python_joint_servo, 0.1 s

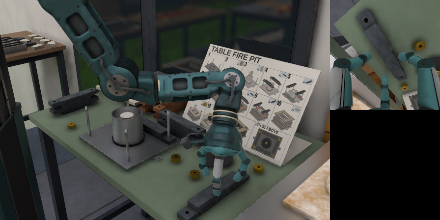R joints 1 21 72 -39 -104 -79, 478 -76 64, 0 0 -100, 32 95 0, 73, tips 0 -45 152, 39 22 153, -38 22 152. Torso joints 833. Base. Camera 332 -779 603, 1 90 -44, 100 -2 -2
arm.servo_j([0.022, 0.373, 1.263, -0.683, -1.814, -1.370])
arm.gripper.move(0.073)
arm.move_thumb(0.000, -0.045, 0.152)
arm.move_index(0.039, 0.022, 0.153)
arm.move_middle(-0.038, 0.022, 0.152)
torso.move(0.833)
base.move(0.000, 0.000, 0.000)

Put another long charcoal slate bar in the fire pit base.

arm.servo_j([0.019, 0.382, 1.144, -0.671, -1.731, -1.307])
arm.gripper.move(0.072)
arm.move_thumb(0.000, -0.043, 0.153)
arm.move_index(0.038, 0.022, 0.153)
